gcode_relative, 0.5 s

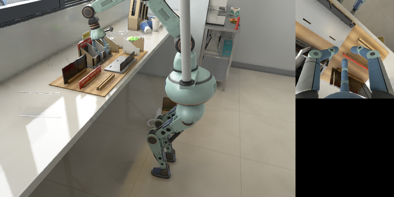R 441 143 995, -33 -4 -94, -12 99 0, 36, tips 0 -26 147, 23 13 147, -22 13 147. Base. Camera -254 1450 1544, 25 -82 -52, -95 -32 5

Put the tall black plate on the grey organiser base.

G91 G1 X47.3 Y54.7 Z9.5 A0.5 B0.4 C-47.9 S36.1
